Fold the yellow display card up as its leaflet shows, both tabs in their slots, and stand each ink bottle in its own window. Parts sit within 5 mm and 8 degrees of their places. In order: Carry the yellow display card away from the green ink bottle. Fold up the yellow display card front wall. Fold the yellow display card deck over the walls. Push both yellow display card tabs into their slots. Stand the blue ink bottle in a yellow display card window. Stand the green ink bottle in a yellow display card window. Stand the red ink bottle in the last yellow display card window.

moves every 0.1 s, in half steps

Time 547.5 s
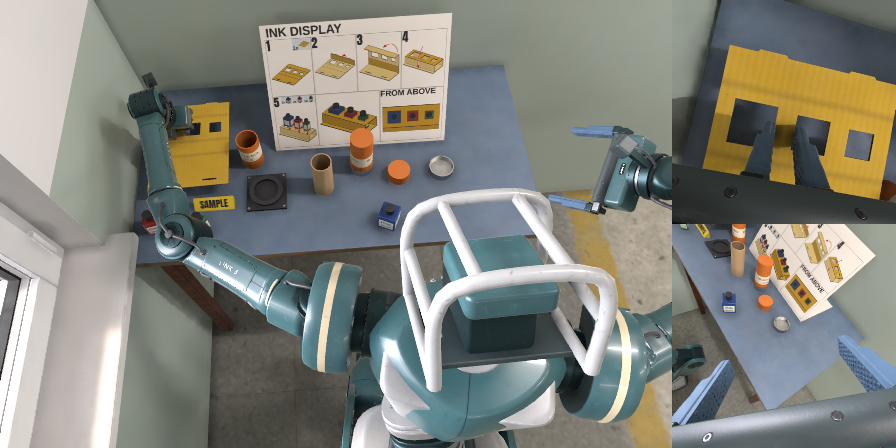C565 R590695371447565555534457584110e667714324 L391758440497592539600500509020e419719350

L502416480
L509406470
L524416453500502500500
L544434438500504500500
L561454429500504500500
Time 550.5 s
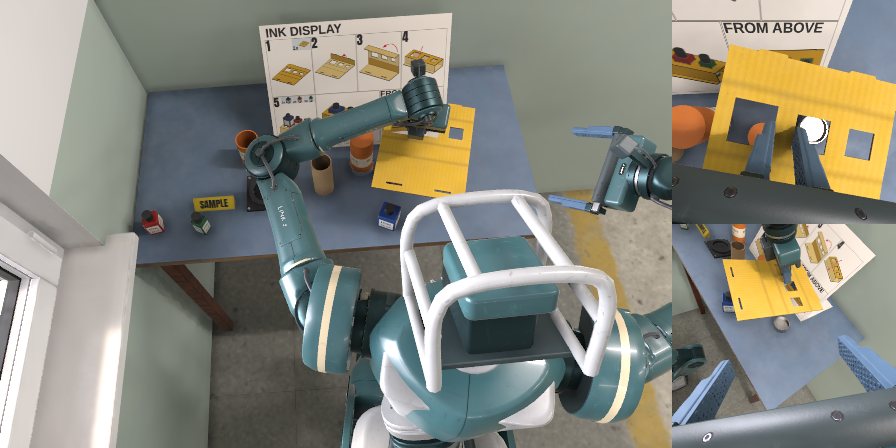C565 R590695371447565555534457584110e667714324 L536734420508592538598500479020e463708384

L607518507500506500500
L607520507500506500500
L608520509
L608520509502504499500
L605522508502506499500
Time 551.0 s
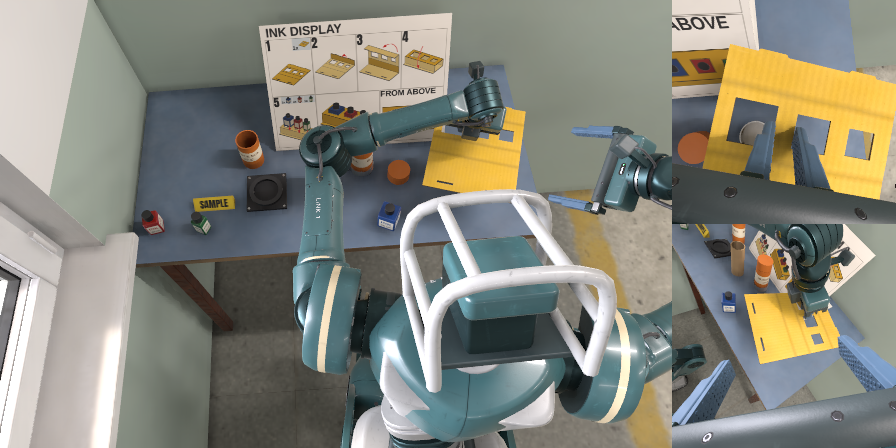C565 R590695371447565555534457584110e667714324 L564739422509592538597500475020e489707388

L601528508499506498500
L582542509499504498500
L561554507
L538564508502502499500
L525568507
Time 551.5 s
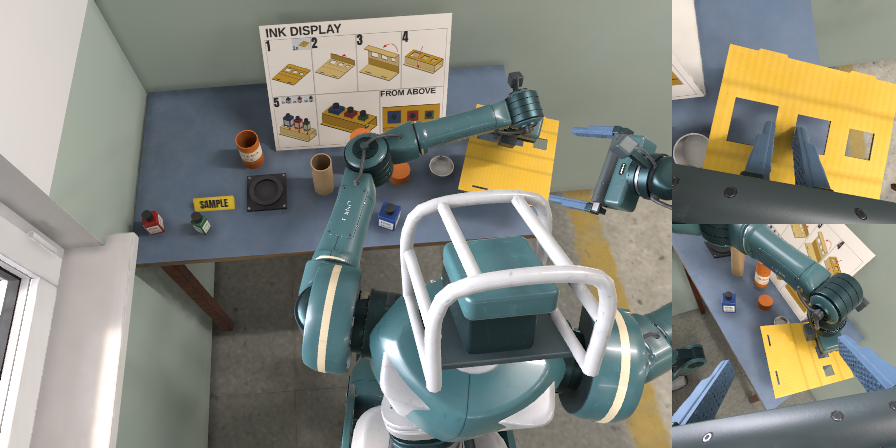C565 R590695371447565555534457584110e667714324 L584750425511592538596500472020e507712385

L516562506
L510548504
L505528502
hold
hold
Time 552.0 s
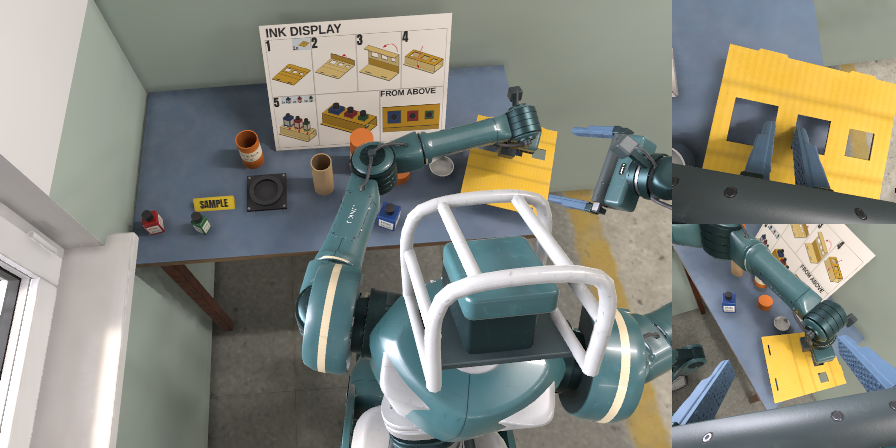C565 R590695371447565555534457584110e667714324 L586761425511592538596500472020e509717384

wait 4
L500498500
hold
hold
hold
L490512506
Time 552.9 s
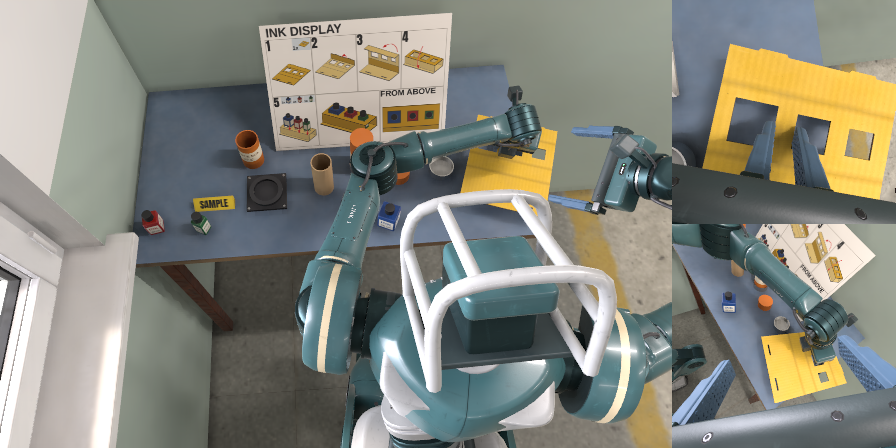C565 R590695371447565555534457584110e667714324 L586761426511592538596500472020e509717384

L483524511
L483534511
L490538506
L496534502
L498528501
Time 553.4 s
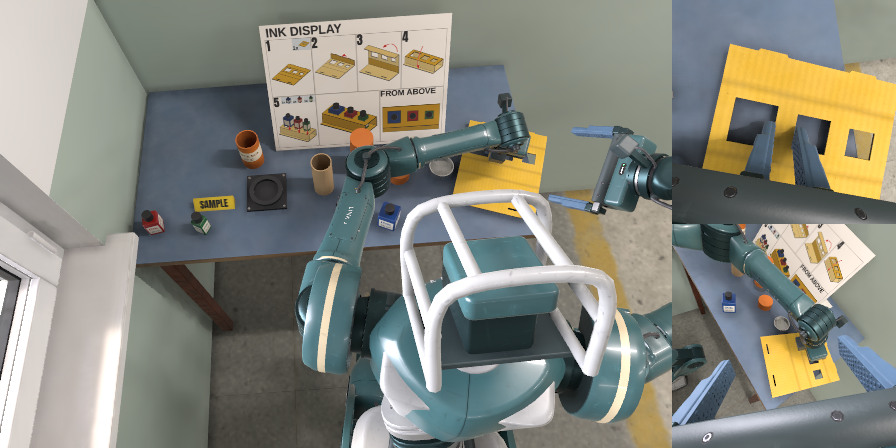C565 R590695371447565555534457584110e667714324 L583769427511592538596500472020e506721384

L500522500
L500516500
L500508500
hold
hold
L500500500500500500500
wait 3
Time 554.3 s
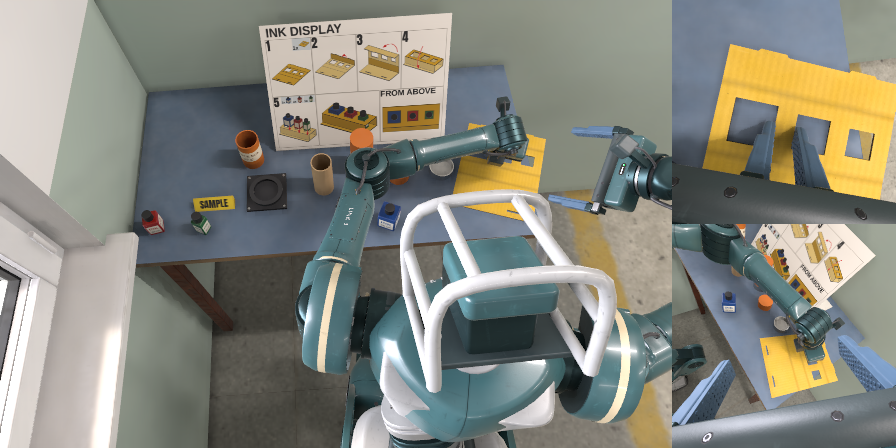C565 R590695371447565555534457584110e667714324 L583772427511592538596500472020e506722384

L500500500500500500522
hold
hold
hold
hold
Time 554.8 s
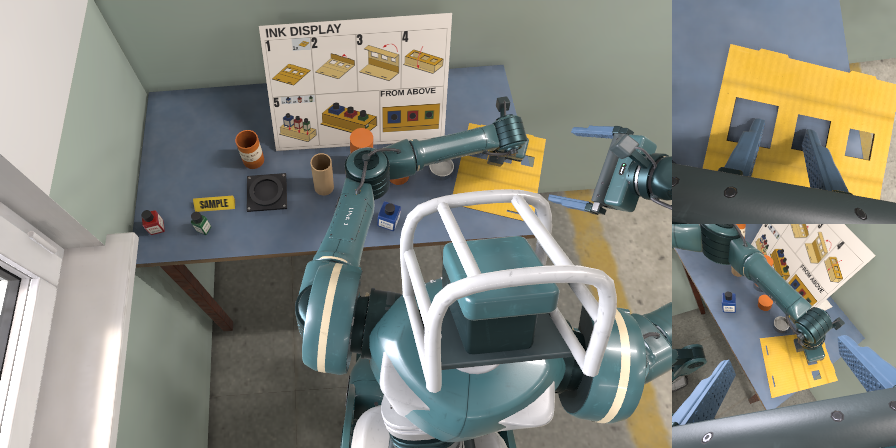C565 R590695371447565555534457584110e667714324 L583772427511592538596500472042e506722384

hold
R505506507498500501496 L500494500
R516522524494500500500 L499474498
R529540544487498501490 L495456487502502499503
R539556562483498501500 L483446464507506497500
R543564571481498501484 L472446444511510495500
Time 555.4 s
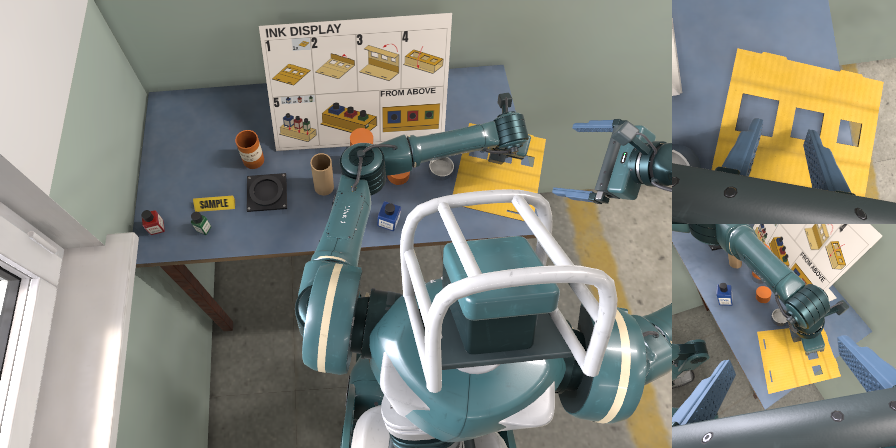C565 R596702379446569549533464587105e667719323 L581764424513591540595500470045e502719386

R538566575480498500500 L465450432515512494500
R531568578482498499492 L464454424517512493500
R517570582482498499500 L463456422517512493500
R504568583483500501494 L464458424517512493503
R490566584483500501500 L465462428515512494500
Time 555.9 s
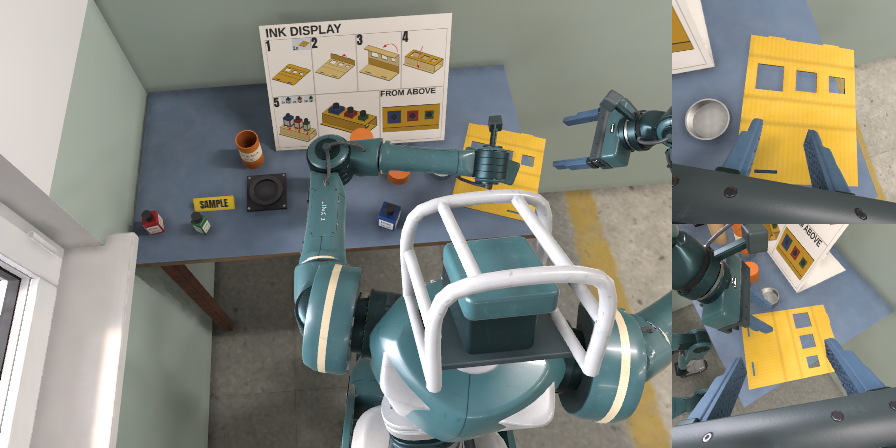C565 R603721400445576535531480593082e662726330 L572752404524583551591499459046e487715388

R479566585483500501495 L468466435513510495500
R472564583485500500500 L476474449510508498500
R468562583485500500495 L486482467508506499500
R464560580487498499500 L494492485
R466554573487498499500 L498498496
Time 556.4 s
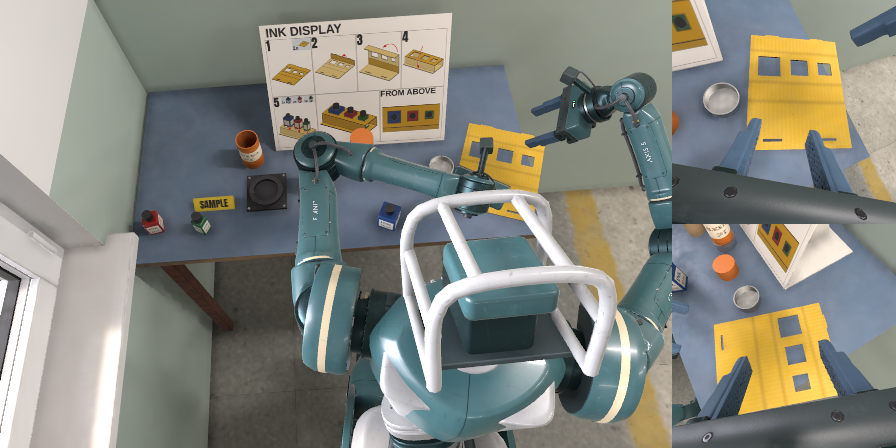C565 R596738421444580522530495595072e648728346 L567745393530577556588500453048e482712388

R472542557491500499500
R481526538496500500500
R493510518
R499500507500502500497
R500498500500502500497
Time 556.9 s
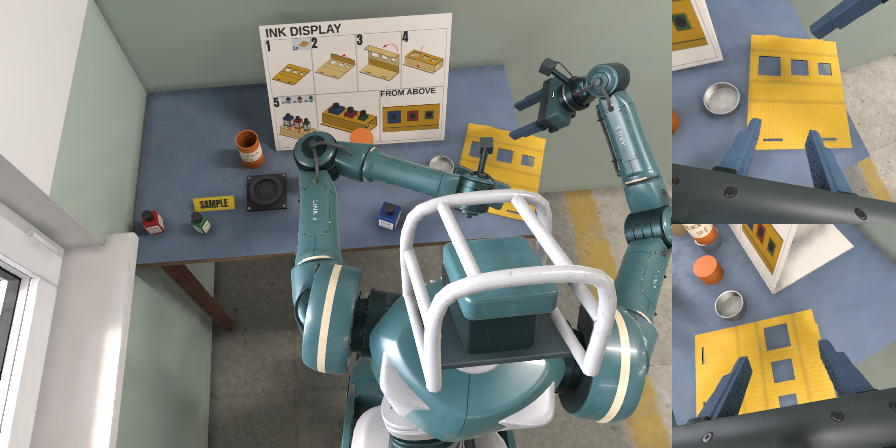C565 R592745430444581517529500596072e640727353 L567745393529578556588500453048e482712388

hold
hold
hold
R504524509 L502526504
R507552521 L504554509
R510578528 L504576516
